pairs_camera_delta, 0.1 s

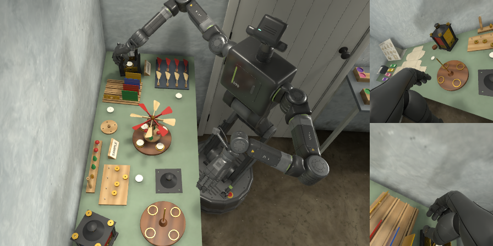R -355 -333 1841, -10 57 81, -98 -18 1, 18, tips 15 30 124, 21 64 125, 4 63 125, -12 64 122, -27 66 109. L 101 228 1369, -10 57 81, 73 -51 45, 96, tips 15 12 123, 21 -106 124, 4 -106 125, -13 -107 122, -28 -104 102. Base. Camera 1521, 10 -57 -81

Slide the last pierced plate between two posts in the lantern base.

R: position x=-4 y=+14 z=-4 rotation rx=+1.0 ry=-5.7 rz=-8.2 grip=-1 thumb thumb_x=+0 thumb_y=+0 thumb_z=+0 index index_x=+0 index_y=+0 index_z=+0 middle middle_x=+0 middle_y=+0 middle_z=+0 ring ring_x=+0 ring_y=+0 ring_z=+0 little little_x=+0 little_y=+0 little_z=+0 | L: position x=+0 y=+0 z=+0 | base forward=+0 left=+0 turn_left=+0.0
